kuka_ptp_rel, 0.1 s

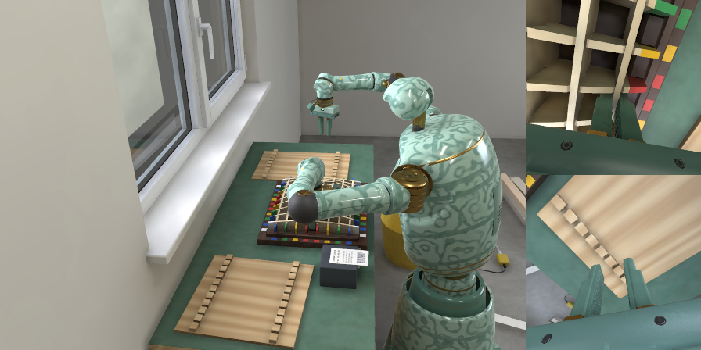R joints 136 50 -114 84 -108 111 -86, 589 -347 181, 0 0 -100, 98 -18 0, 25. L joints 113 48 -99 126 122 -101 124, 445 179 60, -1 0 -100, -26 97 0, 5. Torso joints 165. Base. Camera -97 1543 1001, 42 -79 -45, -90 -44 -6

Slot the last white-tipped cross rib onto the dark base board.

R: PTP_REL {A1 0.02, A2 0.03, A3 0.00, A4 0.05, A5 -0.01, A6 0.00, A7 0.02}
L: GRIP(25.0)
